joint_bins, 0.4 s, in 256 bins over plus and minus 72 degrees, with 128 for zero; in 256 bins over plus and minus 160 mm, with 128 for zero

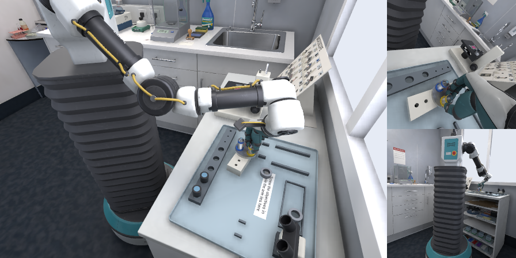R joints 35 27 60 59 -101 -92, 485 -360 895, 0 0 -100, 9 100 0, 15, tips 15 29 125, 24 59 126, 6 59 125, -10 40 66, -21 39 59. Torso joints 449. Base. Camera 224 -801 1382, 11 76 -65, 99 -16 -3

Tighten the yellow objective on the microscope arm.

103 135 161 129 160 185 1 129 140 124 127 123 126 127 123 126 128 128 125 129 128 126 128 128 128 128
